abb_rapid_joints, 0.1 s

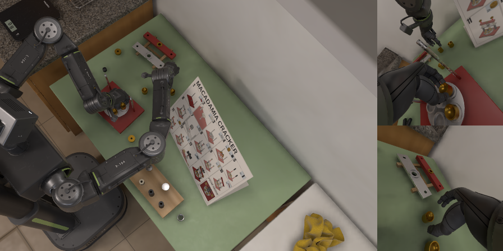R joints 84 14 -94 62 72 -48 26, 669 -3 54, 0 1 -100, 87 49 0, 54, tips 13 6 104, 20 73 105, 5 73 105, -8 34 55, -18 33 50. L joints 105 17 -117 123 55 -81 123, 437 16 67, 1 0 -100, -99 -15 -1, 18, tips 12 -22 104, 20 -53 105, 5 -51 106, -8 -36 47, -18 -35 43. Torso joints 647. Base. Camera 186 -569 1550, 25 21 -94, 74 -67 4
T_ROB_R: MoveAbsJ [83.7,14.1,-93.6,61.7,71.8,-47.7,25.7], vmax, fine, tool0;
T_ROB_R: g_MoveTo 54.2;
T_ROB_R: Set_thumb [12.6,6.0,104.2];
T_ROB_R: Set_index [19.6,72.8,105.3];
T_ROB_R: Set_middle [5.1,72.8,104.9];
T_ROB_R: Set_ring [-8.4,33.8,55.0];
T_ROB_R: Set_little [-17.7,33.0,49.9];
T_ROB_L: MoveAbsJ [105.3,17.0,-117.0,123.4,55.3,-80.9,122.7], vmax, fine, tool0;
T_ROB_L: g_MoveTo 17.6;
T_ROB_L: Set_thumb [12.2,-22.0,104.2];
T_ROB_L: Set_index [19.7,-53.1,105.1];
T_ROB_L: Set_middle [5.2,-51.3,105.5];
T_ROB_L: Set_ring [-8.1,-35.6,47.2];
T_ROB_L: Set_little [-18.4,-35.1,42.8];
Set_torso [646.9];
Set_base [0.0,0.0,0.0];

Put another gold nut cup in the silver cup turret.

T_ROB_R: MoveAbsJ [83.7,14.2,-93.6,61.8,71.7,-47.7,25.8], vmax, fine, tool0;
T_ROB_R: g_MoveTo 54.0;
T_ROB_R: Set_thumb [12.9,5.7,103.8];
T_ROB_R: Set_ring [-8.5,34.1,54.7];
T_ROB_R: Set_little [-17.5,32.8,49.3];
T_ROB_L: MoveAbsJ [105.6,16.4,-117.8,123.3,55.5,-80.5,123.7], vmax, fine, tool0;
T_ROB_L: g_MoveTo 3.0;
T_ROB_L: Set_thumb [12.9,-36.0,100.3];
T_ROB_L: Set_index [18.7,-46.8,103.4];
T_ROB_L: Set_middle [5.0,-44.6,102.9];
T_ROB_L: Set_ring [-8.2,-34.9,47.9];
T_ROB_L: Set_little [-18.0,-34.6,43.2];
